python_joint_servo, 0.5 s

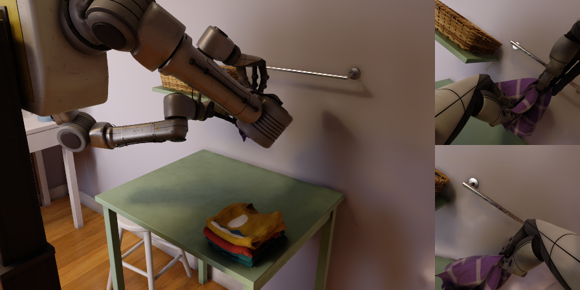R joints 41 33 -49 119 -2 -105 74, 650 -167 394, 29 -13 -95, 90 -30 32, 0, tips 16 38 135, 26 52 135, 4 53 136, -11 51 131. L joints 19 1 -55 93 -45 -56 140, 606 -138 305, 57 -74 -36, -79 -61 0, 0, tips 17 -44 135, 25 -56 136, 6 -54 137, -11 -51 131. Torso joints 906. Base. Camera -352 -831 662, 72 59 -36, 64 -77 0
right.servo_j([0.718, 0.567, -0.852, 2.069, -0.034, -1.835, 1.288])
right.gripper.move(0.000)
right.move_thumb(0.016, 0.038, 0.135)
right.move_index(0.026, 0.052, 0.135)
right.move_middle(0.004, 0.053, 0.136)
right.move_ring(-0.011, 0.051, 0.131)
left.servo_j([0.331, 0.025, -0.957, 1.620, -0.778, -0.974, 2.446])
left.gripper.move(0.000)
left.move_thumb(0.017, -0.044, 0.135)
left.move_index(0.025, -0.056, 0.136)
left.move_middle(0.006, -0.054, 0.137)
left.move_ring(-0.011, -0.051, 0.131)
torso.move(0.906)
base.move(0.000, 0.000, 0.000)

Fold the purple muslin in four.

right.servo_j([0.582, 0.691, -0.738, 2.185, 0.085, -1.517, 1.281])
right.move_thumb(0.020, 0.070, 0.121)
right.move_index(0.020, 0.035, 0.127)
right.move_middle(0.006, 0.042, 0.131)
left.servo_j([0.372, 0.113, -0.975, 1.724, -0.579, -0.962, 2.295])
left.move_thumb(0.021, -0.076, 0.119)
left.move_index(0.020, -0.036, 0.127)
left.move_middle(0.006, -0.042, 0.130)
